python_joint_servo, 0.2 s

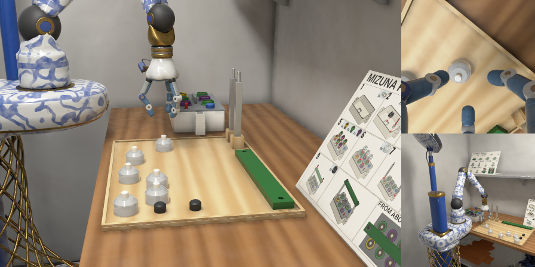R joints -27 32 -48 131 45 35 -64, 389 -90 116, 1 0 -100, 99 12 1, 54, tips 0 -35 147, 31 18 147, -30 18 147. Torso joints 586. Base. Camera 315 -1283 394, 14 95 -28, 99 -15 0
arm.servo_j([-0.465, 0.561, -0.846, 2.288, 0.794, 0.604, -1.111])
arm.gripper.move(0.054)
arm.move_thumb(0.000, -0.035, 0.147)
arm.move_index(0.031, 0.018, 0.147)
arm.move_middle(-0.030, 0.018, 0.147)
torso.move(0.586)
base.move(0.000, 0.000, 0.000)

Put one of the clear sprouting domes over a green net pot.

arm.servo_j([-0.352, 0.597, -0.785, 2.284, 0.843, 0.563, -1.211])
arm.move_index(0.030, 0.018, 0.147)
arm.move_middle(-0.030, 0.017, 0.147)
